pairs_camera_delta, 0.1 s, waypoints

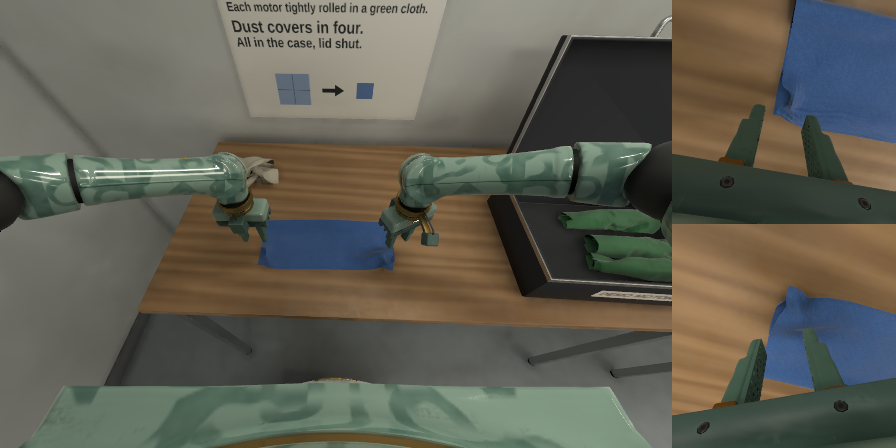R 151 37 621, -2 57 82, -89 36 -27, 36. L -205 31 642, 2 59 81, 100 1 -4, 37. Base. Head 0 54. Camera 626, 0 -58 -81

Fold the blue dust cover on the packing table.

R: position x=-1 y=-1 z=+7 rotation rx=+0.2 ry=-8.2 rz=-11.5 | L: position x=+2 y=-1 z=+12 rotation rx=-0.2 ry=+0.5 rz=-0.4 | base forward=+0 left=+0 turn_left=+0.0
